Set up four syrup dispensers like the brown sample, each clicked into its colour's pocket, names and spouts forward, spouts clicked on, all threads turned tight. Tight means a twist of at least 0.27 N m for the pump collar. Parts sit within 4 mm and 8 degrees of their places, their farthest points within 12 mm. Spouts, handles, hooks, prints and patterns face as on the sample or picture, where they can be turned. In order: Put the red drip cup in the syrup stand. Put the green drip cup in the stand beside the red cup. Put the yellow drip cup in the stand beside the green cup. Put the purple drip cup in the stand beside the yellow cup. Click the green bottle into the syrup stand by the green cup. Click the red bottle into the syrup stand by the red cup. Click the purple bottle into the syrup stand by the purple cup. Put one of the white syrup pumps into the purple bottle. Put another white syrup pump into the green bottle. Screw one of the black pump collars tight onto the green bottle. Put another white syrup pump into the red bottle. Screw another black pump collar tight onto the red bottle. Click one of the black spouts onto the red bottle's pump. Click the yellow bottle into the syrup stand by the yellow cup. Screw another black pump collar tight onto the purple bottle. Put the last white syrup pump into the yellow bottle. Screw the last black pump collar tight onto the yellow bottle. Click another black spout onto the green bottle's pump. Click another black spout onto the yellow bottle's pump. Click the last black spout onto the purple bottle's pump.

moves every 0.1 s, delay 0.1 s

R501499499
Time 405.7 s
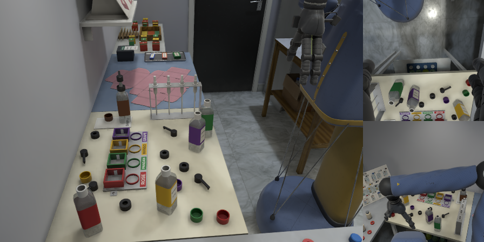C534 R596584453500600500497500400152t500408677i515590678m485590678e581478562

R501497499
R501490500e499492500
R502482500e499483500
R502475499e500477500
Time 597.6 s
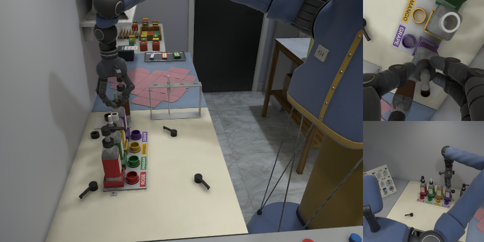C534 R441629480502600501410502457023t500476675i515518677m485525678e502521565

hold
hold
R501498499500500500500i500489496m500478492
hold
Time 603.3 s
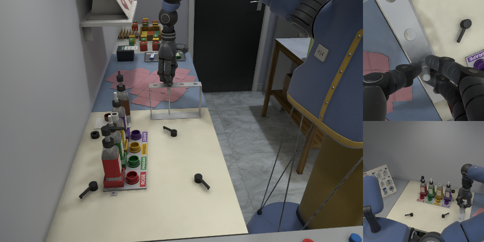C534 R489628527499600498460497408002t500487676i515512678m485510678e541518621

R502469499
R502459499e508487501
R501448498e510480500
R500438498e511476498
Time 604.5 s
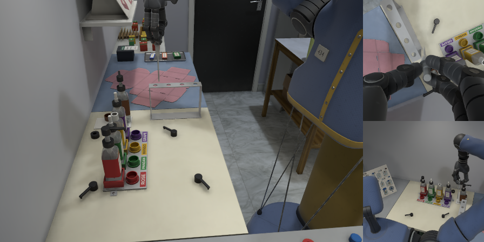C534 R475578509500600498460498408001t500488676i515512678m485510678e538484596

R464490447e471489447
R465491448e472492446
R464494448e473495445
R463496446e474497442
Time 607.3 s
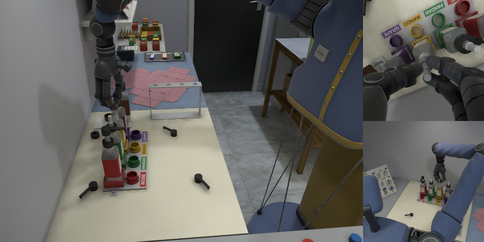C534 R442623461500600499459498409001t500488676i515512678m485510678e503504548

R502508499
R502501499
hold
hold
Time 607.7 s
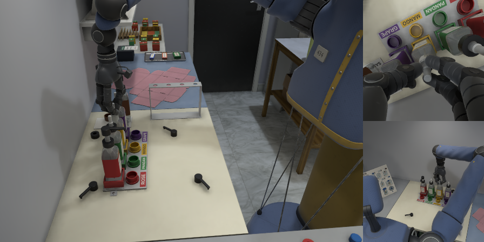C534 R442626461499600498459498409000t500488676i515512677m485510677e502505549

R501499499i500498500
Rt500497500i500503501m500504501
R501496499t500487501i500513501m500514501
R501493499t500481500i500519500m500519500
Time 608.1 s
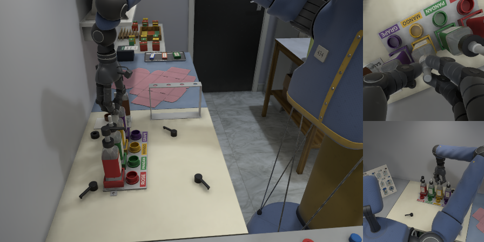C534 R442626461499600498459498409009t500483677i515515678m485514678e502505548

R501486499t500483500i500517500m500519500
R502480499m500511500
R500471500500499500500i500504500
R496466504500497500500t500499500e507484498
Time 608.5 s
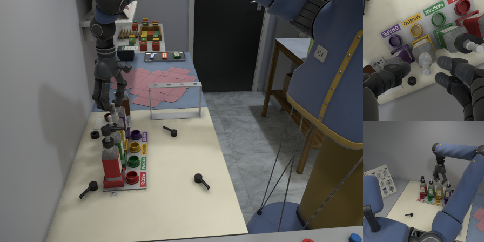C534 R442618461499600498460498408042t500467677i515532678m485531678e504502549

R481470515500491501500
R467481526500486502500
R462506531500482502500
R463529530500479503500e488527505
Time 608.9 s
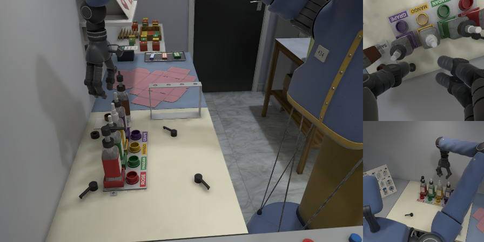C534 R430611470498600497477497403043t500467677i515532678m485532678e506498550

R469546525501478503500e483541508
R474552522501477503500e483547510
R478554519500477504500e485546509
R481556517500478504500e486548508
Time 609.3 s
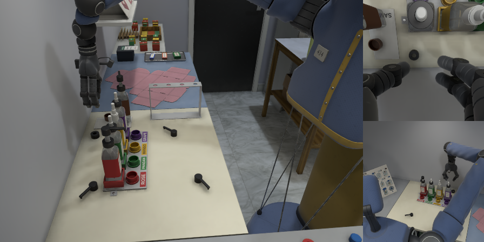C534 R417633480496600497510497401043t500467677i515532678m485532678e500515554

R484555514500481504500e487549507
R487554512501483503500e489548505
R492543507501488503500
R497531503500493502500
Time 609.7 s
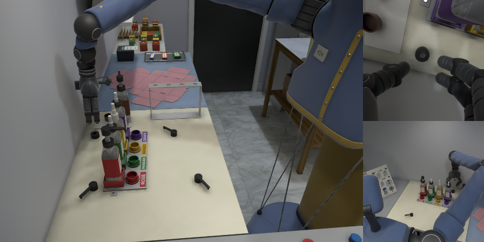C534 R411654485494600496534498406043t500467677i515532678m485532678e496531556

R500515500
hold
hold
hold
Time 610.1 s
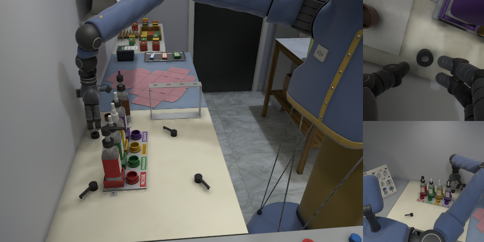C534 R411658486493600496536498407043t500467677i515532678m485532678e496534556

R501511499
R500523498
R500529498
R501523498
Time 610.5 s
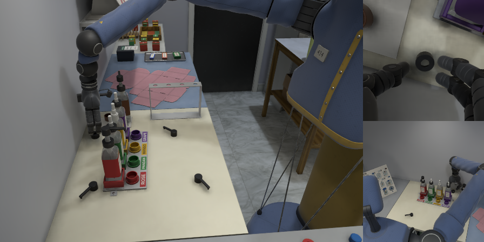C534 R410666485493600496536498407043t500467677i515532678m485532678e494539555

R502514499
hold
hold
hold
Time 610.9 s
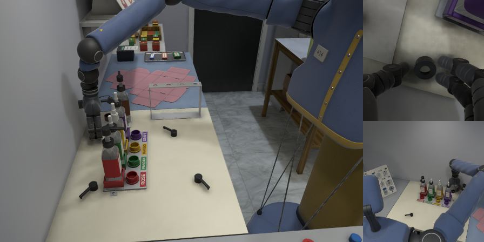C534 R410670485493600495536498407043t500467677i515532678m485532678e494541555

Rt500504500i500496500m500496500
Rt500512500i500488500m500488500
Rt500512500i500488500m500488500
Rt500502499i500498499m500498499
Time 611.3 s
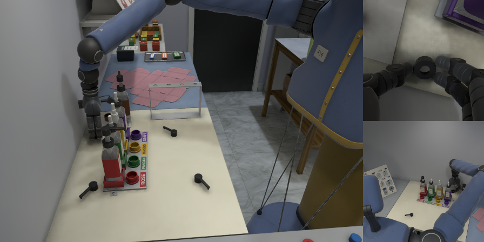C534 R410670485493600495536498407027t500475677i515524679m485524679e494541555

Rt500504498i500498499m500497499
R501496500t500509497i500495498m500495498
R501488499t500510497i500493498m500493498
R502477498i500492498m500492498e501488497
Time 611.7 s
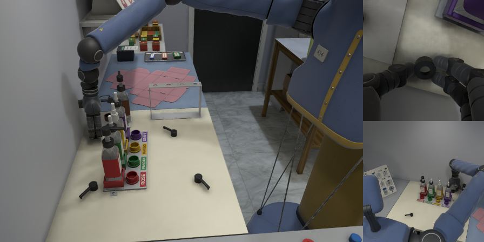C534 R410669485493600495536498407026t500476676i515524678m485524678e494541555

R504461497t500509497
R506447495
R507438494
R508434493e507467498
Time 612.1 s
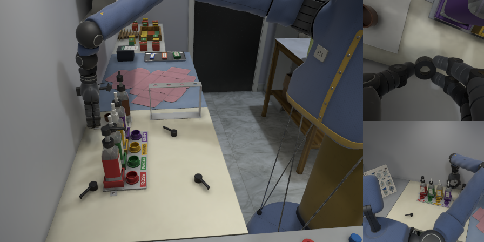C534 R412649484492600495536498407026t500476676i515524678m485524678e497529558

R509431492e508465496
R510432491501498499500e508466493
R510441491502488499500e507470490
R510451491503477499500e507471487
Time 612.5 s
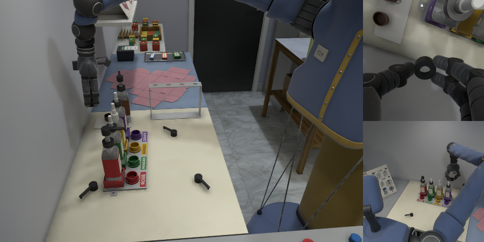C534 R416623480493600496542499409026t500476676i515524678m485524678e501514557

R510462492503467499500e506473484
R509470492503462499500
R509473492503460500500
R510476491504460500500
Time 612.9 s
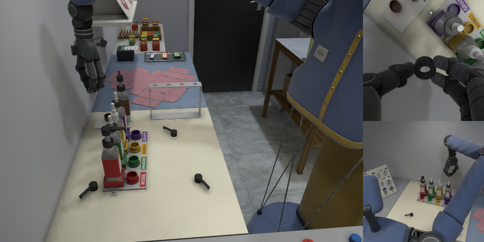C534 R419609477495600497582502442026t500476676i515524678m485524678e505502553

R511479491504460499500e506479480
R512480490503460499500e506479480
R513482489502460499500e506481482
R513484489502459498500e506482482
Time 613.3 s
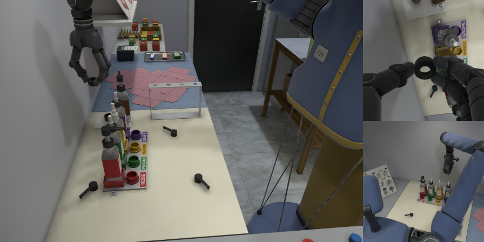C534 R424602474498600499600502497026t500476676i515524678m485524678e508492546

R514486488502460498500
R514488487502460498500e502494488
R515490487501460498500e500498490
R516493487501460498500e503493488
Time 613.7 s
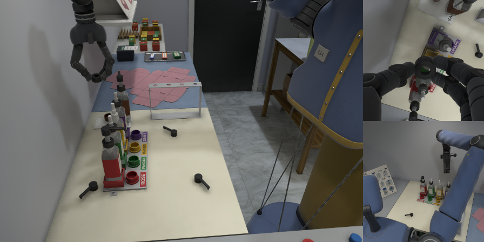C534 R429597469501600501585499553026t500476676i515524678m485524678e510487541

R517495486501460498500e503492487
R518497485501460498500e499499490
R518501485500460497500e498501489
R517506486500460497500e499500488
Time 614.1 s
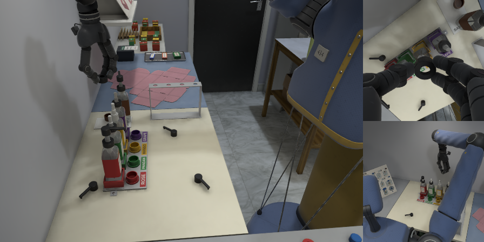C534 R436597463503600503541496591026t500476676i515524678m485524678e512484537

R514512488500459497500e494508491
R512517490499460497500e492511491
R509524493499461496500e489516493
R507524495499463497500e488518494
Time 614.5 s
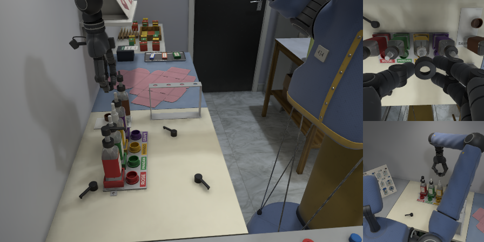C534 R440604459505600504484497599026t500476676i515524678m485524678e510486534

R504521497499470498500
R502515498499479499500
R502507499500489499500
hold
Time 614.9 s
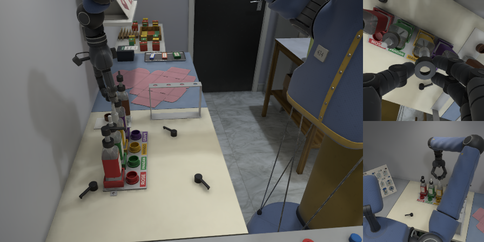C534 R441611458507600506453498588026t500476676i515524678m485524678e508489532

hold
hold
R502509500e492516504
R503520501e486527508
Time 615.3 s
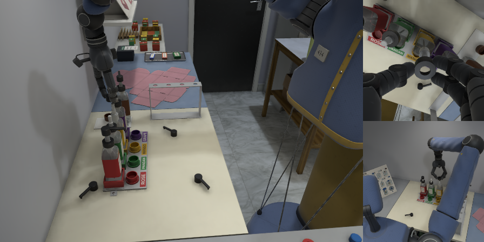C534 R441612458507600506452498588026t500476676i515524678m485524678e507491533

R503528502e486528506
R501527500e489522500
R502521499
R503514499
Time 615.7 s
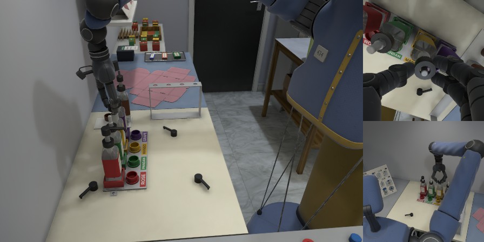C534 R441624459507600506452498588026t500476676i515524678m485524678e503499534

R502509499
R501507500
R501504500
hold
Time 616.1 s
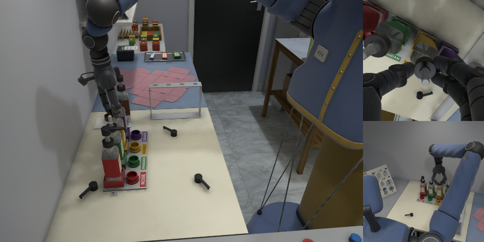C534 R442627459507600506452498588025t500476676i515523678m485523678e502501535

hold
R501500499500512500500
R501500500500525500500
R500500500500538500500
R500501500500547500500
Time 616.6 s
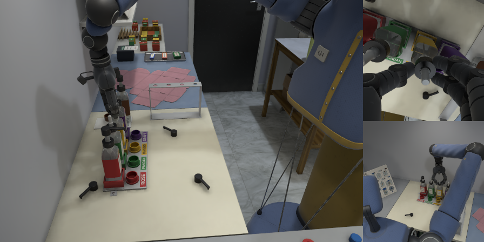C534 R441627459508600504474498596025t500475676i515523678m485523678e500505538

R500501501500552500500
R501501500500552500500e495521518
R501501501500550499500
R501501500500549500500
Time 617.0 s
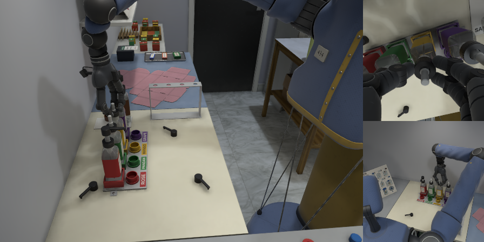C534 R441627459508600498545498589025t500476676i515523678m485523678e499513546

R501501501500550500500
R502501501500549500500
R502501500500549500500e498517515
R502501500500548500500
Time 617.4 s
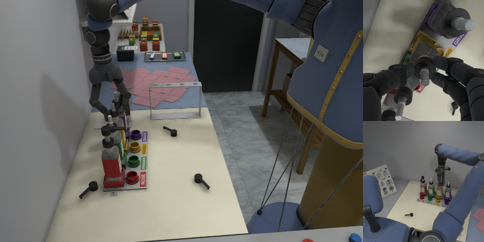C534 R441627460505600493592498539025t500476676i515523678m485523678e498520554

R502501500500549500500
R503501500500549500500e499515511
R503501500500550500500
R503501500500548500500
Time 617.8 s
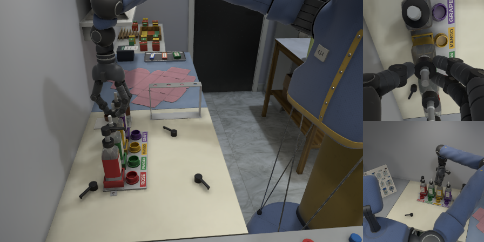C534 R441627460499600491595498470025t500476676i515523678m485524678e498525559

R503501499500548500500e498512503
R503501499500550500500
R503501499500549500500
R503501499500549499500e497507495
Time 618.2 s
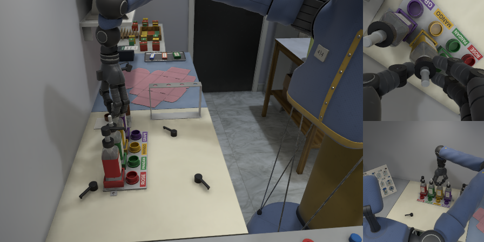C534 R441627460493600493553498415025t500476676i515523678m485523678e498529560

R503501498500548499500
R503501498501547500500e498494488
R503501498501546500500e498491486
R503500498501545500500e499488485
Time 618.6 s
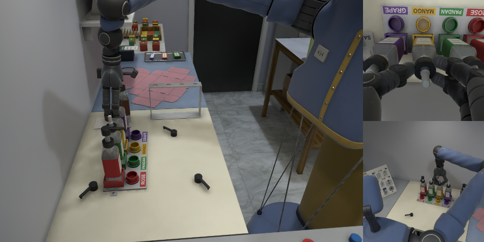C534 R442627460491600499488498401025t500476676i515523678m485523678e497526556

R502500498500544500500e499490485
R502500498500545500500e498495485
R502500498500545500500e498492483
R502500498500546500500e498494484
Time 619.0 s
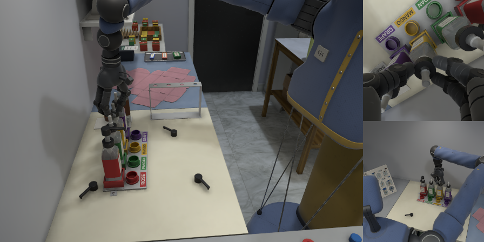C534 R442628460492600504430498428025t500476676i515523678m485523678e497522550

R502500498501543500500e498496485
R501500498500535500500e500491486
R501500499500524500500e502486488
R502500499500512500500
